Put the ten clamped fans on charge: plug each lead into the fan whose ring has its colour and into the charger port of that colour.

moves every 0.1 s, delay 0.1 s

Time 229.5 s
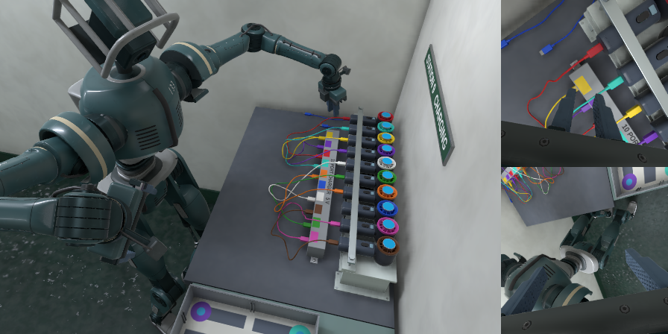C543 R444640357505581559469557424110e372613346 L576714546518598510551500414025e499649572

hold
hold
B499505504
B497513510
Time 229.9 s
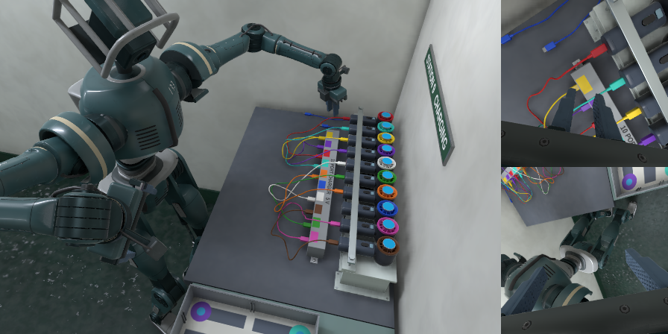C543 R445640357505581559469557424110e372613346 L576714546518598511552500415025e499649572

L501501502 B495521516
B493526521
B493528522
B493527521
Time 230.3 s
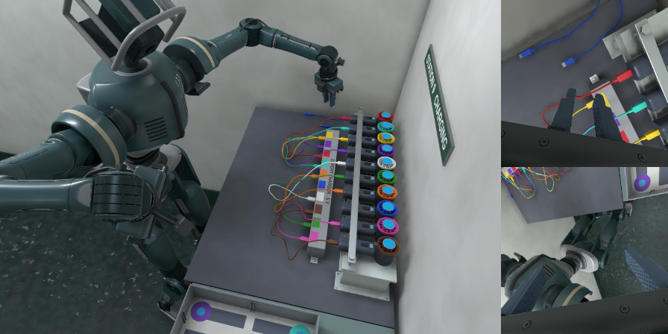C543 R453640368502581559473557423110e380613352 L575715564517598512556500417025e497649583

B494523518
B496515513
B499506506
hold
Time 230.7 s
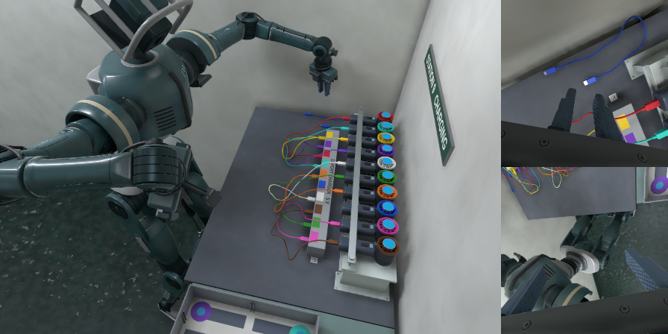C543 R461640380499581559477557421110e390613361 L572715581517598512560500420025e493649598

hold
hold
hold
hold
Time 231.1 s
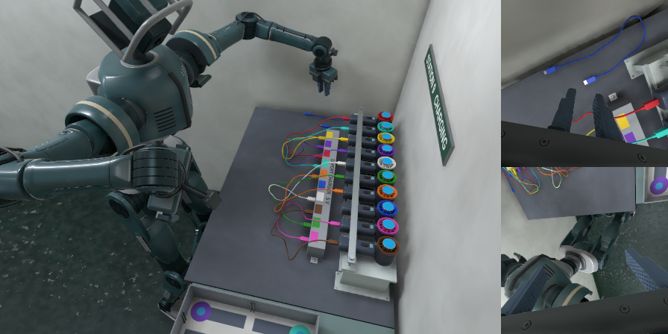C543 R461640379499581559477557421110e390613361 L572714580517598512560500420025e493649598

hold
L502500499500493500500
L505502499499485501500
L509505498498472501500
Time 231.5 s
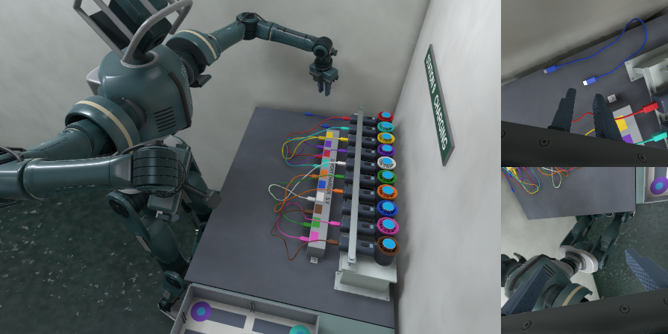C543 R460640379499581559477557421110e390613361 L573715580516598514566500425025e494650598

L510509498498461502500
L509513497497455502500
L507516498497453501500
L504519498497452500500
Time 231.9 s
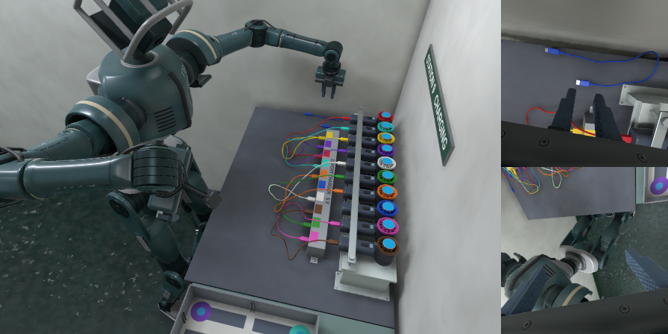C543 R461640379499581559477557421110e390613361 L577720579503599516598500483025e504656589

L503520498497452500500
L502520497497452499500
L501520497497452498500e507506491
L500520497497451498500
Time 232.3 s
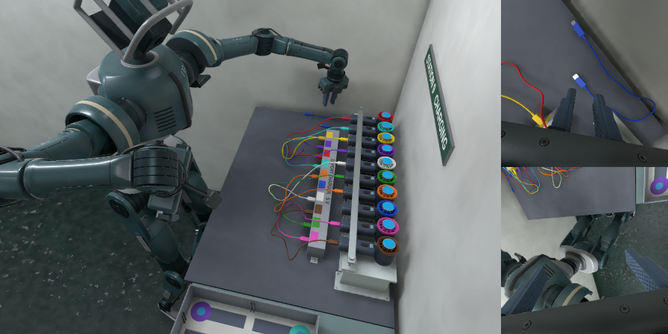C543 R461640379499581559477557421110e390613361 L578729577494599510585500552025e508660583

L500520497497452498500
L500521496498458498500
L501520497499464498500
L502520497500477498500
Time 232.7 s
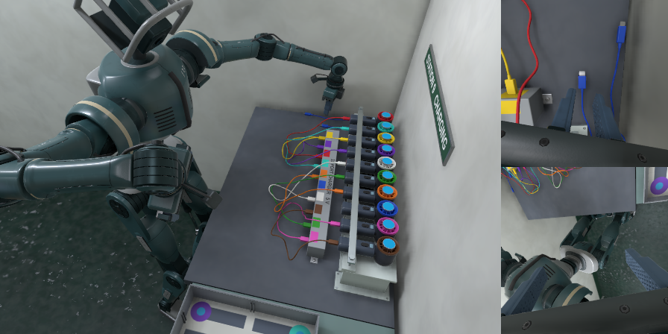C543 R461640379499581559477557421110e390613361 L578738576493600503537500593025e510664581

L502520498500489499500
L502518499500496500500
L502515500
L502511500
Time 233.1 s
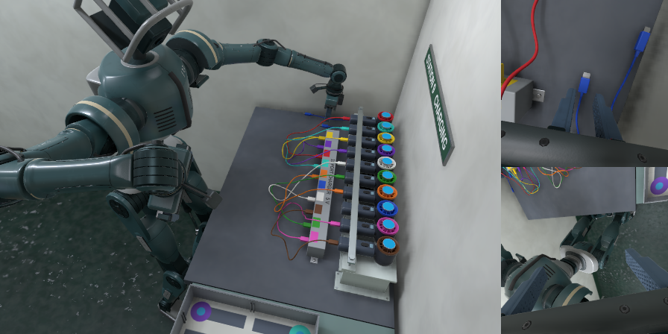C543 R461640379499581559477557421110e390613361 L579745576493600502527500596025e511667578

L501506500
L500503500
hold
hold
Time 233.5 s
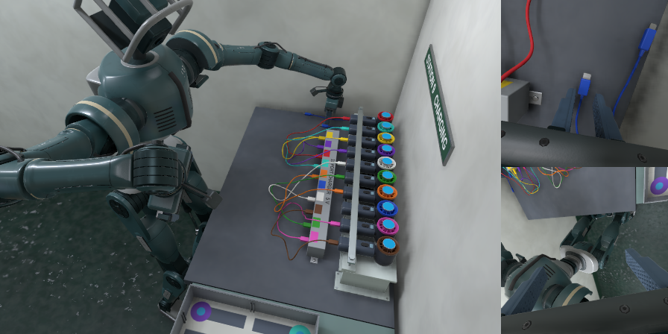C543 R461640379499581559477557421110e390613361 L579747576493600502527500596025e512669576

hold
L500506500500500499500
L499512500500499498500
L499515499
L499515499
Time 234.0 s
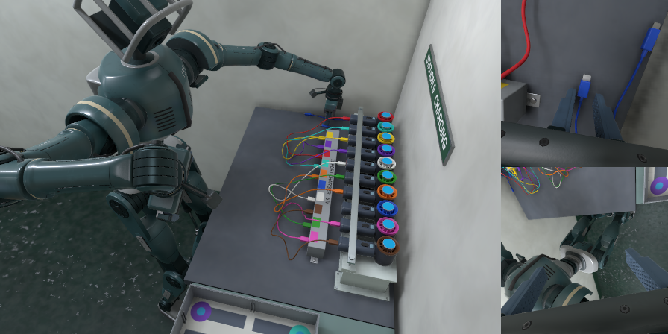C543 R461640379499581559477557421110e390613361 L579751576495600502526500596025e511670576

L499512499
L500507500499500499475
hold
L500501501500500500500
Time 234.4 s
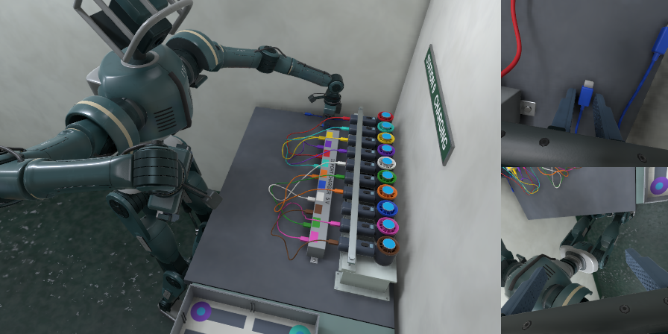C543 R461640379499581559477557421110e390613361 L579755575496600501526500596017e511672575

hold
hold
hold
L496493501
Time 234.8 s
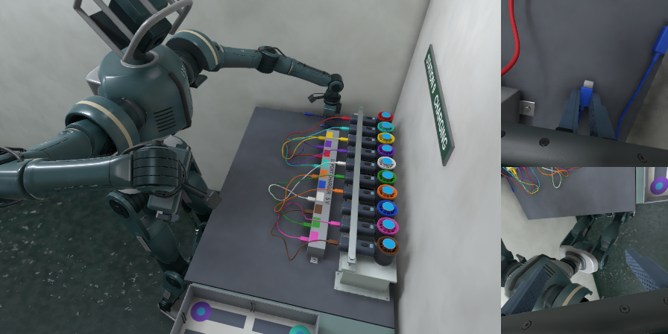C543 R461640379499581559477557421110e390613361 L579755575495600501526500596014e511672574

L492486502
L491484503500501500500
L493485501500502500500e489500513
L494485501500502500500e487510510
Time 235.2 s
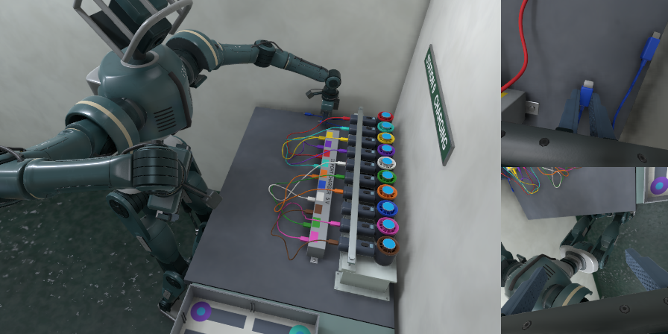C543 R460640379499581559477557421110e390613361 L575749576496600501528500596014e507669581

L494485503500502500500e488509509
L494485503500503500500e490505508
L494485502e491502508
L493484502500503500500e493498509
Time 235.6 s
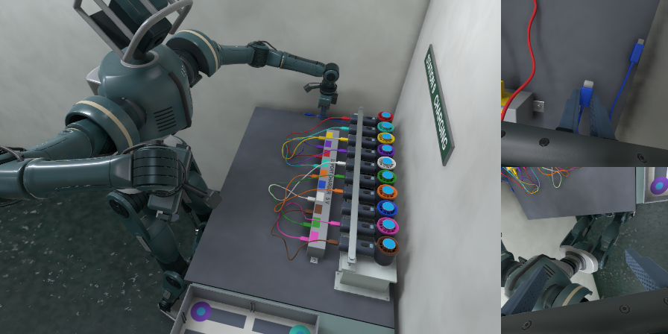C543 R461640379499581559477557421110e390613361 L573743577496600502531500595014e503672584

L491468503500513500500e490486515
L488447505500526500500
L489434505500534500500
L493431504500538501500
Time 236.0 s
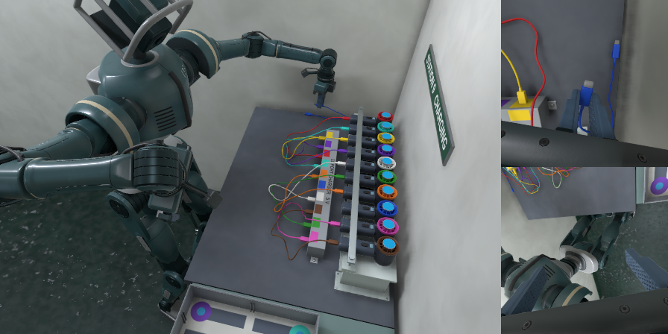C543 R461640379499581559477557421110e390613361 L569726579497600503555499584014e498666591

L498431503501540501500
L501431502500540501500
L503431501500540500500
L504433500500539500500
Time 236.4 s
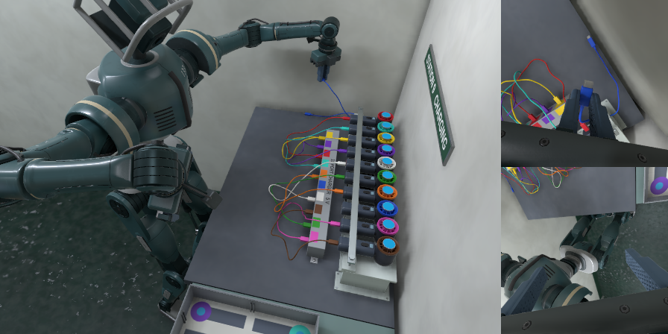C543 R461640379499581559477557421110e390613361 L569692580499600504595499531014e498655594

L504447499501532500500e515489490
L503463499501523500500e510482495
Re500500500 L503472500501517500500e504477499
Re501499500 L503474500500515500500e502476499
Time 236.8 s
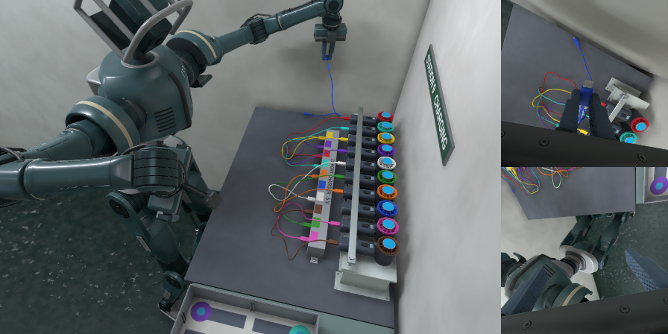C543 R461640379499581559477557421110e390613361 L570674580501600505600499496014e502651591

Re500500500 L502474500500515500500e501476499
L502469499501518498500e500477498
L503463498502521495500e498476499
L503460498502522494500e499476498
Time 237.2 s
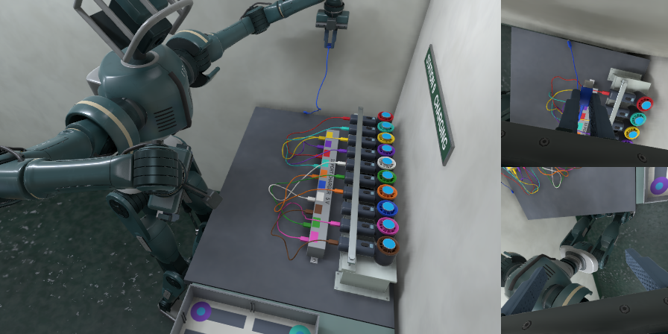C543 R461640379499581559477557421110e390613361 L571659579505600506594497466014e503638590

L503454499505525492500e497476498
L504443498509532488500e495478498
L504432496513537483500e496480498
L502429494517538481500e498482497
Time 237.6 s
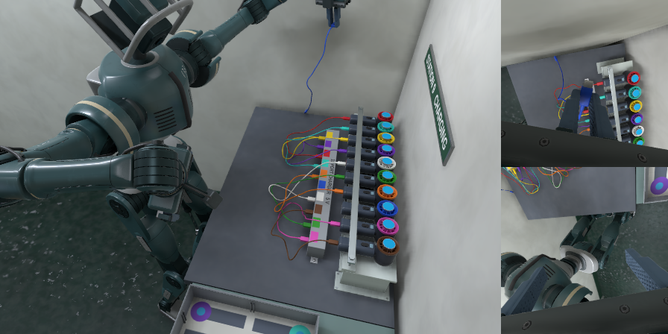C543 R461640379499581559477557421110e390613361 L573635578527596510568489427014e501629589

L499430489520538482500e497482496
L494434480521536483500e496482496
L487441468521535485500e496483496
L478456455520534489500
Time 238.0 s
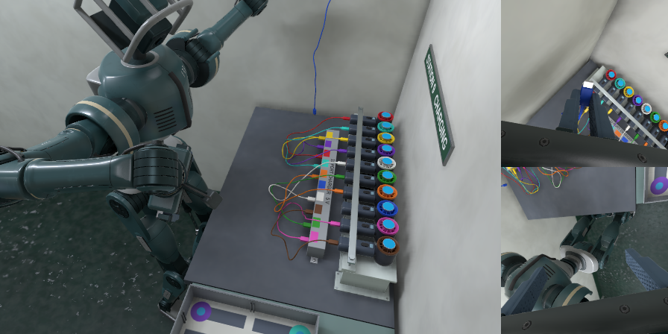C543 R461640379499581559477557421110e390613361 L570606570557581513517504402014e499621588

L472472445516529494500
L469488440508522498500e499488495
L468499439501515500500e498488496
L466505440495509502500e501489493
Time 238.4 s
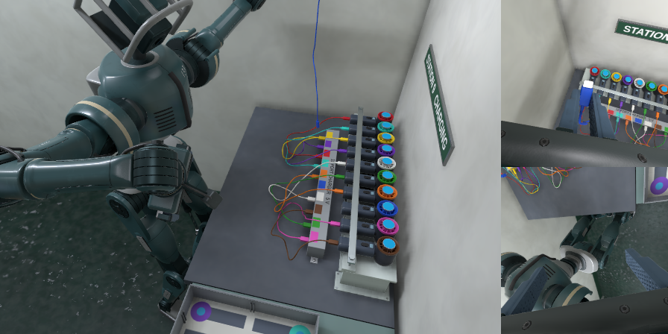C543 R461640379499581559477557421110e390613361 L559599548566575505485519403014e499617586

L466508440491505503500e504489490
L467508439489503504500e505488487
L467508439489503505500e506486484
L467508439489504506500e507485481
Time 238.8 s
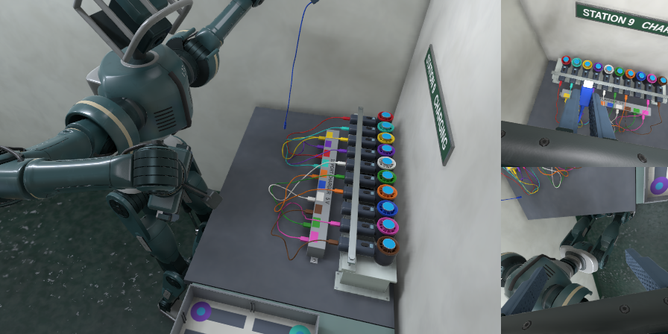C543 R461640379499581559477557421110e390613361 L544601522563577491477507403014e500612582

L467508440489504506500e508485479
L467508439488503507500e508485476
L467508439489503508500e508484473
L467508439490503509500e507483470
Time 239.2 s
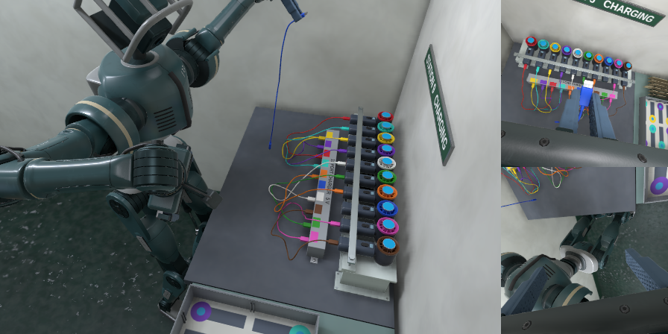C543 R461640379499581559477557421110e390613361 L527605494555580474472489405014e504603570

L466508439490503509500e506483467
L466508439491503510500e506484464
L467509439493503510500e506485460
L468511438494503511500e504486456
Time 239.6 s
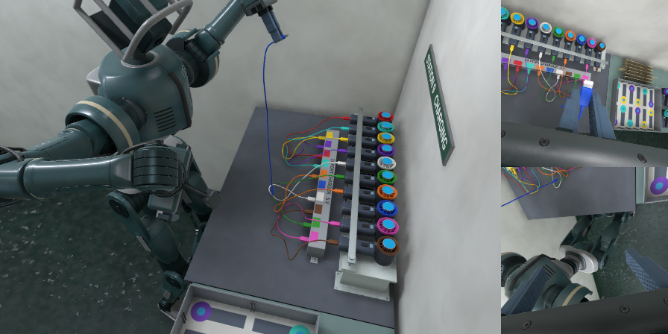C543 R461640379499581559477557421110e390613361 L512608468543582463469475408014e506596554

L471518441497502512500
L477532447503501513500
L486547458509500513500
L499559477514500513500e513514464
